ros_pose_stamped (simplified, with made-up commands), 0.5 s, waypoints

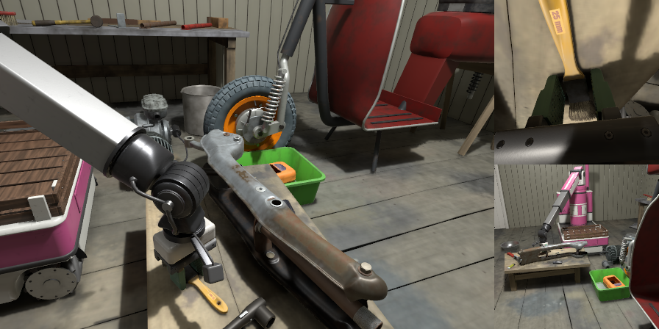R 660 -473 232, 0 0 -100, -90 -43 -1, 35. Camera 615 -859 666, 32 82 -47, 94 -34 4
pose: {position: {x: 0.6603, y: -0.4729, z: 0.2322}, orientation: {x: -0.844, y: 0.536, z: -0.001, w: 0.003}}
gripper: {position: 0.0345}

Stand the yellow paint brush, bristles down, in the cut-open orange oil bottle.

pose: {position: {x: 0.6618, y: -0.4770, z: 0.2382}, orientation: {x: -0.845, y: 0.535, z: 0.003, w: 0.004}}
gripper: {position: 0.0439}
